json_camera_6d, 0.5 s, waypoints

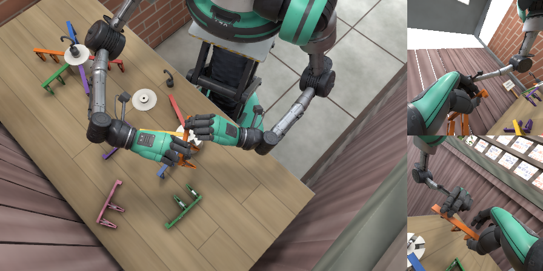R -68 49 845, 50 43 75, 84 -2 -55, 32, tips 15 23 125, 24 70 125, 6 70 125, -10 40 66, -21 39 60. L -36 -29 880, -92 2 40, 38 40 84, 3, tips 14 -40 123, 21 -58 126, 3 -58 126, -9 -40 66, -21 -39 60. Base. Camera 1023, 0 -35 -94
{"right": {"position": [-0.068, 0.049, 0.845], "rotation": [0.220, -0.904, 0.366, 0.837, -0.018, -0.547], "gripper": 0.032, "thumb": [0.015, 0.023, 0.125], "index": [0.024, 0.070, 0.125], "middle": [0.006, 0.070, 0.125], "ring": [-0.010, 0.040, 0.066], "little": [-0.021, 0.039, 0.060]}, "left": {"position": [-0.036, -0.029, 0.880], "rotation": [0.140, -0.918, 0.371, 0.377, 0.396, 0.837], "gripper": 0.003, "thumb": [0.014, -0.040, 0.123], "index": [0.021, -0.058, 0.126], "middle": [0.003, -0.058, 0.126], "ring": [-0.009, -0.040, 0.066], "little": [-0.021, -0.039, 0.060]}, "base": [0.000, 0.000, 0.000]}

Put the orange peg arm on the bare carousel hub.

{"right": {"position": [-0.066, 0.053, 0.852], "rotation": [0.194, -0.935, 0.297, 0.785, -0.034, -0.618], "gripper": 0.033, "thumb": [0.015, 0.022, 0.124], "index": [0.023, 0.071, 0.125], "middle": [0.005, 0.070, 0.125], "ring": [-0.010, 0.040, 0.066], "little": [-0.021, 0.039, 0.060]}, "left": {"position": [-0.036, -0.029, 0.880], "rotation": [0.140, -0.918, 0.371, 0.377, 0.396, 0.838], "gripper": 0.000, "thumb": [0.016, -0.057, 0.116], "index": [0.021, -0.049, 0.123], "middle": [0.004, -0.051, 0.123], "ring": [-0.010, -0.040, 0.066], "little": [-0.021, -0.039, 0.060]}, "base": [0.000, 0.000, 0.000]}
